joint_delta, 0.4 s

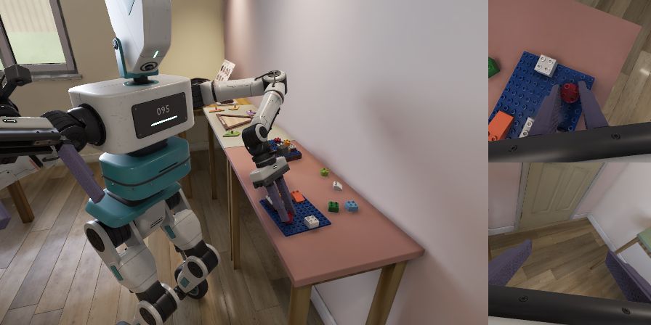R joints -18 69 78 143 -94 99 13, 357 -409 318, 82 -7 -56, 14 -94 31, 128. L joints 101 32 -112 113 -120 65 84, 524 99 41, 50 -6 -86, -12 -99 0, 30. Torso joints 292. Base. Camera 775 -547 554, -48 76 -44, 85 53 0

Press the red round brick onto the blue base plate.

L488499495496485495505487 B500500500
